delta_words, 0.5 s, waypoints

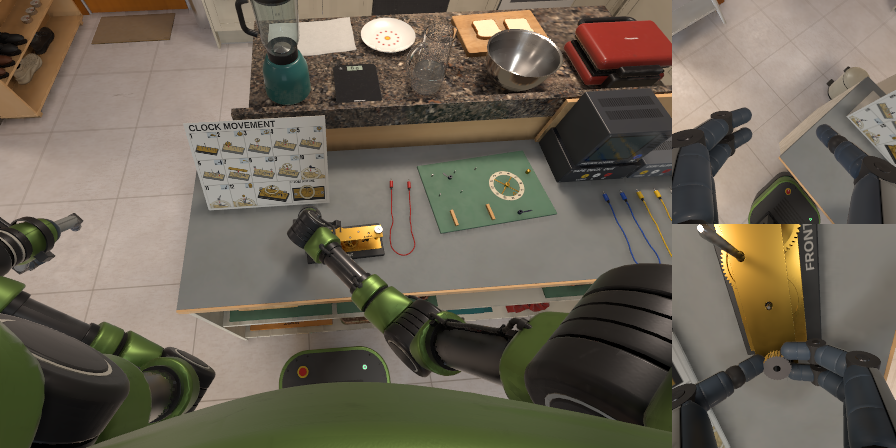R -70 912 399, 0 100 1, 6 1 -100, 16, tips 0 -25 130, 12 6 130, -12 9 130. L -559 588 253, -41 84 36, 66 0 75, 67, tips 0 43 145, 12 -41 147, -12 -41 147. Base. Camera 983, 0 90 45, 100 0 0

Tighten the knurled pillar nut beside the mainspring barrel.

R near 3 cw 42 close 16t500516491i500493496m500490494 L left 1 tipaway 0 close 1t500500500i500500500m500500500 B500500500
